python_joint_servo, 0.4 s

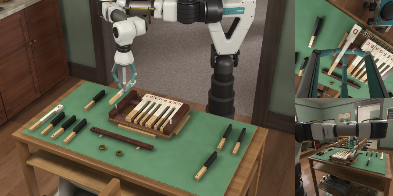R joints 94 109 -86 137 91 -96 -32, 291 -517 111, -2 -4 -100, 51 86 -5, 6, tips 0 -15 199, 4 5 197, -5 5 197. Torso joints 340. Base. Camera 1845 -456 1072, -84 2 -54, 4 100 -3
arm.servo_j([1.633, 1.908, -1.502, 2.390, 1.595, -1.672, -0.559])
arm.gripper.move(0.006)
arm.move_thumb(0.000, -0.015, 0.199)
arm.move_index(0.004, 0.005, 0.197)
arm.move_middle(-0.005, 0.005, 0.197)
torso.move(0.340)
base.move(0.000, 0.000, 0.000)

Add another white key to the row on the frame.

arm.servo_j([1.620, 1.770, -1.552, 2.410, 1.563, -1.634, -0.402])
arm.gripper.move(0.000)
arm.move_thumb(0.000, 0.001, 0.194)
arm.move_index(-0.007, -0.004, 0.191)
arm.move_middle(0.007, -0.004, 0.191)
